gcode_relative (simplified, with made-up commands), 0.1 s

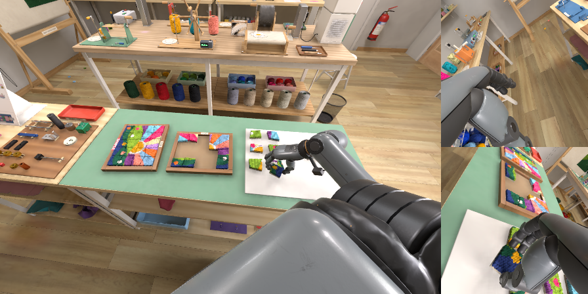R 304 -418 66, -1 1 -100, 86 50 -1, 42, tips 16 17 124, 26 75 124, 6 75 125, -13 41 57. L 483 477 309, 0 1 -100, -39 -92 -1, 96, tips 17 13 122, 29 -106 123, 6 -107 125, -18 -107 121. Base. Head -31 50. Camera 115 -39 632, 54 -33 -77, -52 -85 0

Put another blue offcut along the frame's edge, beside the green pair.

T1 G91 G1 X29.7 Y13.3 Z0.1 A0.1 B0.2 C-5.3 S27.2
